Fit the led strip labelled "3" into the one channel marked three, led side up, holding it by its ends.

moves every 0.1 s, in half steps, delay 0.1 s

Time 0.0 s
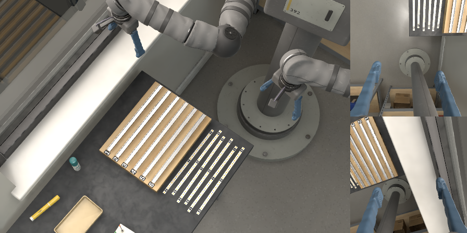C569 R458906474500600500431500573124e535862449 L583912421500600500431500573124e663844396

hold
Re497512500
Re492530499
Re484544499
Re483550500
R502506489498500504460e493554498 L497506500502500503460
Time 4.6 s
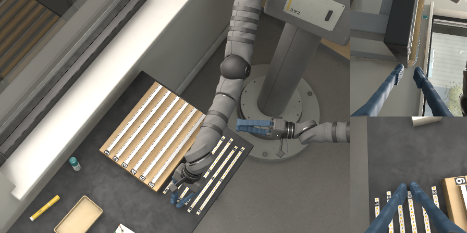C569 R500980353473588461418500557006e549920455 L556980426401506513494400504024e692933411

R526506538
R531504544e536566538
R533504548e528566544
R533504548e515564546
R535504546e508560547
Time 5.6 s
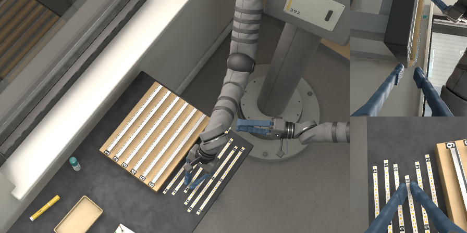C569 R512980370472588461418499557007e557943471 L556980426401506513494400504024e692933411

R535504546e507538542
R533504548e507536542
R532504546e508532541
R522506533
hold
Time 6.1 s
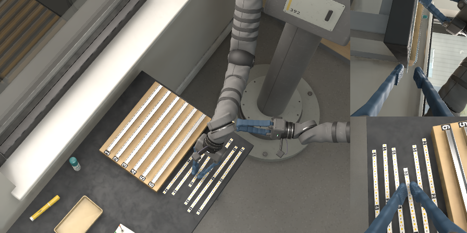C569 R519980379472588461418500557007e559951479 L556980426401506514494400504024e692933411

hold
hold
hold
R497484502503498498525
R491468502508494494500
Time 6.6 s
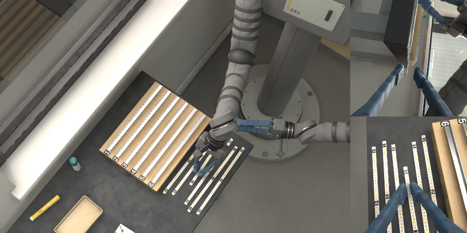C569 R520980381473588461418500557007e560952481 L556980426401506513494400504024e692933411

R474458499516488491500
R459464498524482485500 L498502501
R444476499530478483500 L492506509500498500500
R440484500531476482500e403424448 L485508516500496500500
R443490500530478483500 L478508517
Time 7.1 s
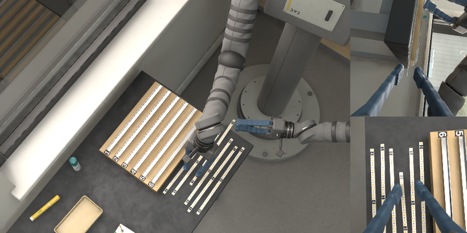C569 R513974381484595472412499548032e549945474 L555981427401506513494400504024e692934411

R448494501525482486500 L477506512
R458496501520486490500 L478502507
R468498501514490495500 L484502505
R483498500508494497500
L496500501
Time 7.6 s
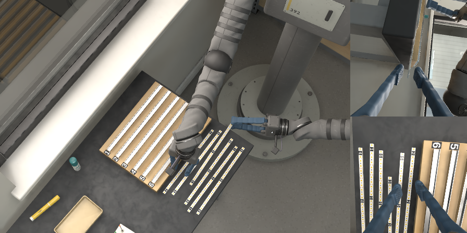C569 R504973381494599486407500537032e536931466 L551982429401506512494400504024e689938414

hold
L499500498500500500475
hold
L500500500
hold
hold
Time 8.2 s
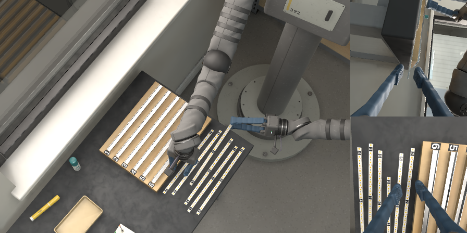C569 R503973381495599487407500537032e535929465 L551982429401506512494400504024e689938414

hold
hold
hold
R502500499 L499480498
R506500498502502499500 L496458495
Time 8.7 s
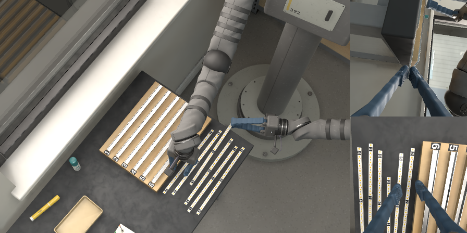C569 R503973381495599487407500537032e535929465 L551982429401506512494400504001e689938414

R512500496504506499500 L490428487
R517500492506508498500 L486408478
R520500490506508498500 L481394472
R523498490506508498500 L478390467
R524500489506510498500 L475390464
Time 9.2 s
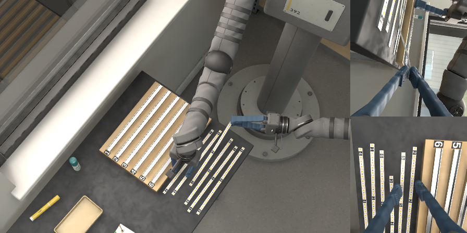C569 R505973380495599489408500540032e536927463 L549970427401506511494400503001e691934411

R524500489506510498500 L473392460
R526500488506512495500 L470392457
R529500488506512495500 L469396456498498501500
R528500487508514494500 L471408462
R530500487508514497500 L474424469
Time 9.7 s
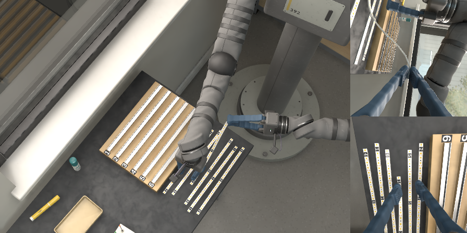C569 R511973377497600495412500547032e539922459 L543945418401506511494400504001e690928406

R526500488508512497500 L482450479500496500500
R521500492506510498500 L489470488
R514498495 L494488495
R508500497502502499500 L498494497
hold
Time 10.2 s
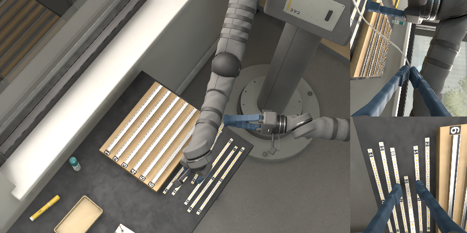C569 R516973375499600500416500554032e541916455 L539934413401506510494400504001e687930407

R500500500
hold
hold
R501518502500500500486
R503534500500498500500
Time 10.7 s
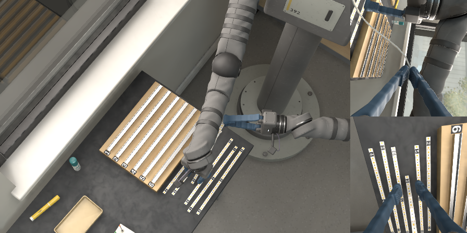C569 R516973375500600500416500554032e541915454 L539934413401506509494400504001e687930407

R504542502
R503536500
R502526499
R502516499
hold
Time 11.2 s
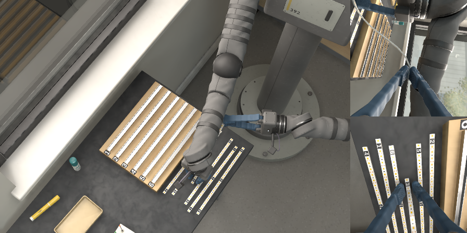C569 R516979375500600500416500554018e542916455 L539934413401506509494400504001e687930407

R500504500
hold
R500502500500500500482
hold
hold
hold
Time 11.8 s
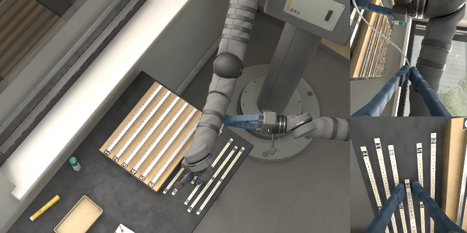C569 R517981375500600500416500554018e543917455 L539934413401506509494400504001e687930407

hold
hold
hold
hold
R495480504498500501500e490508507 L504496515
R488458507 L506492531499502498500
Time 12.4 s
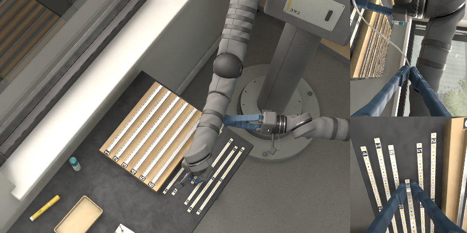C569 R517981375500600500416500554008e543917455 L539934413401506509494400504001e687930407

R473430518494502502500 L502494556498502497500
R458416527494502502500 L494500575496502495500
R440416540492504503500e444524532 L476514588
R423426548494504505500e430520537 L461528592496502495500
R414444555494504505500e425520544 L446542591498502494500
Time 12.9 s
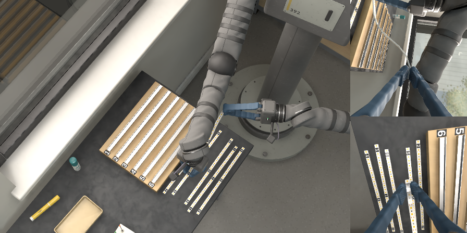C569 R510967379497600496416500555008e537922459 L538933425401509511492400506001e685941416

R409460559495502504500e428518547 L437552585498502494500
R407476560495502504500e434520549 L430560580498502494500
R407490560494502505500e442522549 L426566575496502495500
R409502559494504505500e453526550 L426570571496502495500e427544570
R409510556494504505500e460526547 L426574568496502495500e429540576
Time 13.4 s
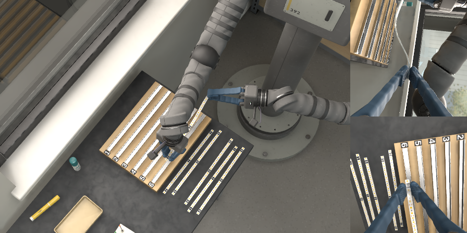C569 R494959390494599492417500556008e523927469 L527943441402512512489401507001e671954429

R411520555494504505500 L427578562496502495500
R416526551492504506500 L429580558495502494500e433526568
R429532546492502506500 L440574550e444520562
R440534537493502508500 L454566542496502495500e456514551
R458530527 L469550528e470508533
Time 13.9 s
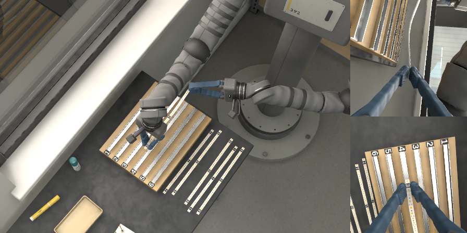C569 R474963402490599486419501558008e517933478 L510960456402516514486402511001e657960443

R472526516496502505500 L480536520498500497500e479504518
R484514509 L488522511e489500508
R494508505 Le495500504
hold
hold
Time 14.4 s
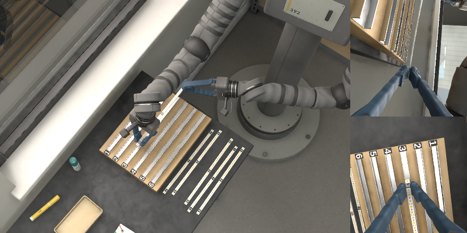C569 R468968406487598483419500559008e518937482 L505968460403518514484402512001e652961448

hold
R500506497 L502510499
R499514496 L502520499
R499520496 L500528500
R499520498 L500530500
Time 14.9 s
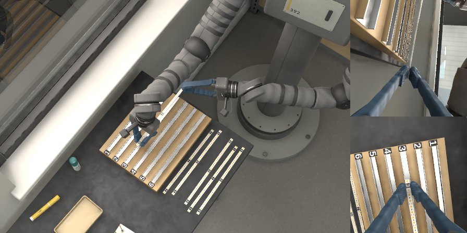C569 R468968406487598483419500559008e518937482 L505969460403518514484402512001e652961447

R499516498 L500528500
R499514498500500500500 L500524500
R499512498 L501518502
L501512502502500499515
R500504500 L501508502
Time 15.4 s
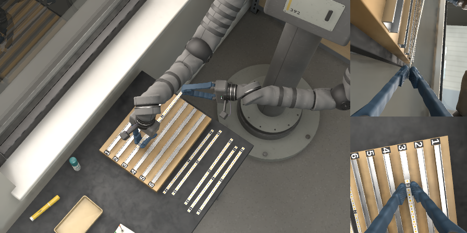C569 R468972406487598483419500559008e520938481 L505974459403518514484402512001e652961447

hold
hold
hold
hold
hold
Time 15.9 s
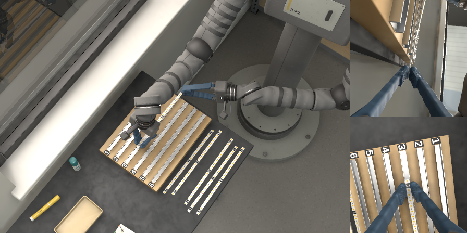C569 R468973406487598483419500559008e520938481 L505975460403518514483402512001e652961447

hold
R499502498 L501500502
R494500492497500502500 L506500505
R487500482494500505500 L512500509
R480498470489500508500 L525498514
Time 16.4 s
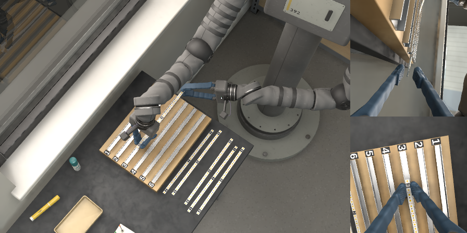C569 R467973405487598483419500559008e520938481 L505975460403518514483402512021e652961447

R473498460486500511500e511494484 L536496515e538518527
R469498458486500511500 L549492516e548520534
R471498462486500511500 L553492510e553518528
R478498467487500510500 L549492508e549512516
R482498476490500507500e519498486 L541492504e540506507
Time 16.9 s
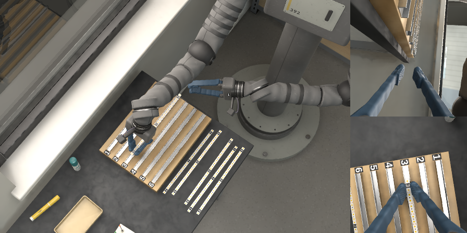C569 R462973398481595475419500559008e522936478 L513974463403519514483402512021e660964452

R487498482494500505500e520496483 L530496503e530504503
R492500489495500504500e521496484 L521496502e520502500
L512498499e512500499
Le506500498
hold
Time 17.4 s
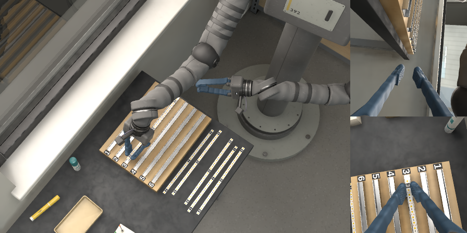C569 R459972394478593470419500559008e526936475 L520973463403518514483402512021e667965453

hold
hold
R502500499500500500516
hold
hold
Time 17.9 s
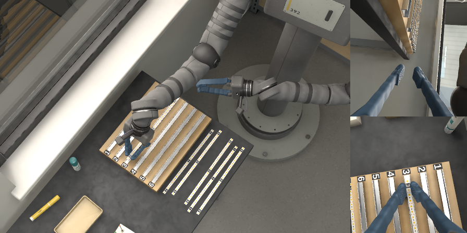C569 R459973394478593470419500559008e526936475 L520973463403518514483402512021e667965453

hold
hold
hold
R500496500
R501480502
R504460505
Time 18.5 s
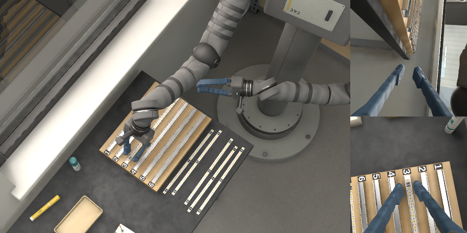C569 R459972394478593470419500559025e526936475 L520973463403518514483402512021e667965453

R510436517
R520420530e481504514
R526422535e478508521
R526436535e478508524
R519462526
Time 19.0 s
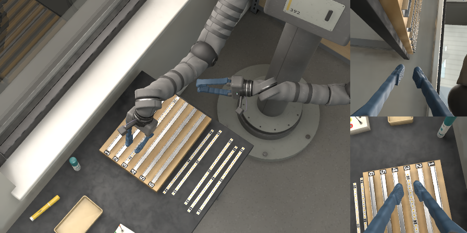C569 R463958399477592469419499559025e524936476 L520973463403518514483402512021e667965453

hold
hold
hold
hold
hold
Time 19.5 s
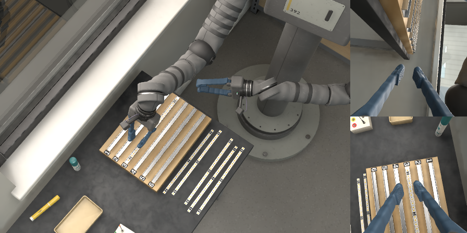C569 R464955401478593470419500559025e522937479 L520973463403518514483402512021e667965453

hold
hold
hold
hold
hold
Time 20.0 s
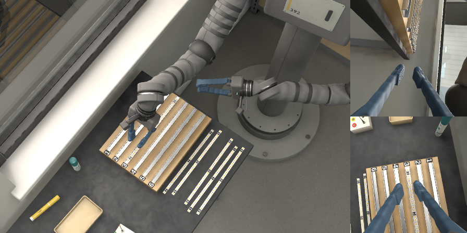C569 R464955401478593470419500559025e522937479 L520973463403518514483402512021e667965453

done
